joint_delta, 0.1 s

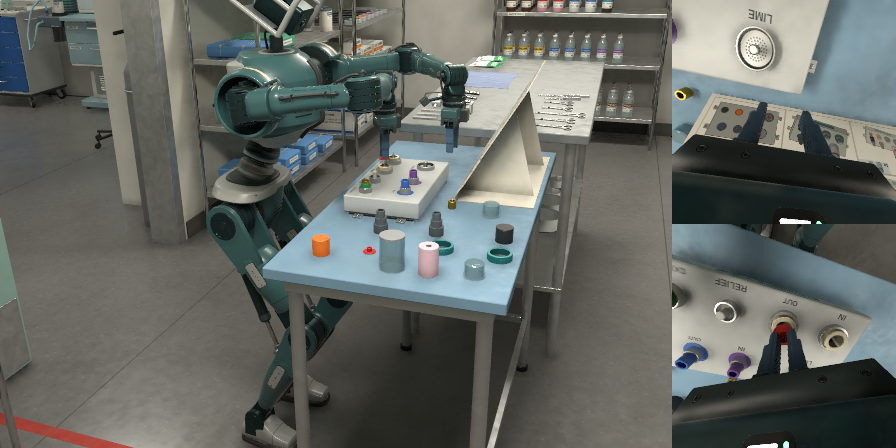R joints 98 -2 -95 102 -84 83 -107, 310 97 112, 0 0 -100, -50 87 0, 11. L joints 93 47 -92 98 -88 90 -129, 480 218 114, 0 -1 -100, 0 100 -1, 46. Torso joints 377. Base. Camera 945 -1804 728, -36 85 -38, 93 37 -3

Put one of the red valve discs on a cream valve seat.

R495499495498495496499497 B500500500
